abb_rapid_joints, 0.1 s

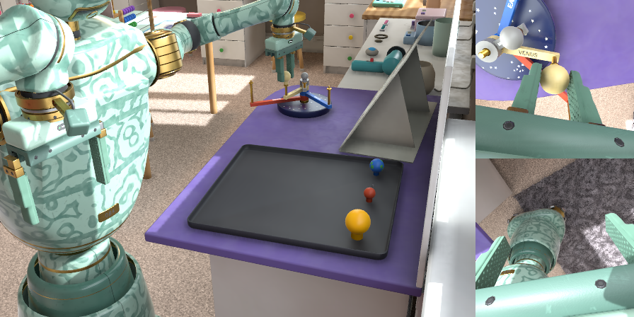R joints 141 59 -97 114 -108 128 -168, 451 -238 295, 0 0 -100, 0 -100 0, 110. L joints 119 126 -85 101 130 -133 11, 208 698 132, 2 4 -100, -18 -98 -4, 30. Torso joints 208. Base. Camera 1030 -596 671, -55 69 -47, 80 60 -5
T_ROB_R: MoveAbsJ [141.0,58.6,-97.3,114.1,-108.0,128.0,-168.0], vmax, fine, tool0;
T_ROB_R: g_MoveTo 110.0;
T_ROB_L: MoveAbsJ [119.1,126.1,-84.8,101.0,130.5,-132.6,11.3], vmax, fine, tool0;
T_ROB_L: g_MoveTo 30.4;
Set_torso [208.5];
Set_base [0.0,0.0,0.0];

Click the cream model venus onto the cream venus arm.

T_ROB_R: MoveAbsJ [141.0,58.5,-97.3,114.1,-107.9,128.0,-167.8], vmax, fine, tool0;
T_ROB_L: MoveAbsJ [120.1,126.5,-86.1,101.6,128.8,-131.6,10.6], vmax, fine, tool0;
T_ROB_L: g_MoveTo 21.4;
